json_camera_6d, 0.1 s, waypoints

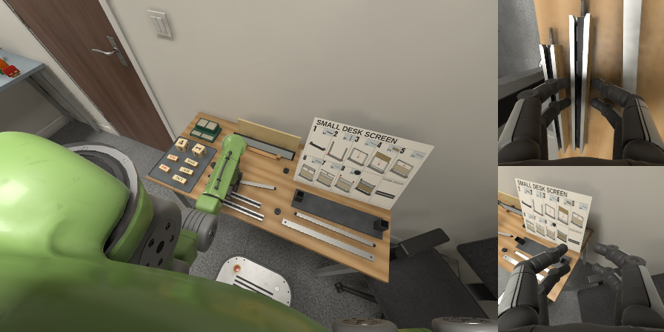R 627 141 429, -6 -31 95, 100 -7 5, 37, tips 18 -27 146, 18 26 147, -18 26 147, -18 -26 147. L -88 116 839, -13 75 65, 38 -57 73, 31, tips 19 23 146, 18 -24 146, -18 -24 146, -18 24 146. Base. Camera 1543, 0 -53 -85
{"right": {"position": [0.627, 0.141, 0.429], "rotation": [-0.051, -0.949, -0.311, 0.997, -0.068, 0.045], "gripper": 0.037, "thumb": [0.018, -0.027, 0.146], "index": [0.018, 0.026, 0.147], "middle": [-0.018, 0.026, 0.147], "ring": [-0.018, -0.026, 0.147]}, "left": {"position": [-0.088, 0.116, 0.839], "rotation": [-0.916, -0.339, 0.212, 0.379, -0.567, 0.731], "gripper": 0.031, "thumb": [0.019, 0.023, 0.146], "index": [0.018, -0.024, 0.146], "middle": [-0.018, -0.024, 0.146], "ring": [-0.018, 0.024, 0.146]}, "base": [0.000, 0.000, 0.000]}

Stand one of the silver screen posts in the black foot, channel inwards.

{"right": {"position": [0.627, 0.140, 0.429], "rotation": [-0.051, -0.949, -0.311, 0.997, -0.068, 0.045], "gripper": 0.037, "thumb": [0.018, -0.027, 0.146], "index": [0.018, 0.026, 0.147], "middle": [-0.018, 0.026, 0.147], "ring": [-0.018, -0.026, 0.147]}, "left": {"position": [-0.088, 0.118, 0.840], "rotation": [-0.917, -0.338, 0.211, 0.376, -0.557, 0.741], "gripper": 0.022, "thumb": [0.019, 0.018, 0.147], "index": [0.018, -0.018, 0.147], "middle": [-0.018, -0.018, 0.147], "ring": [-0.018, 0.019, 0.147]}, "base": [0.001, 0.000, 0.001]}
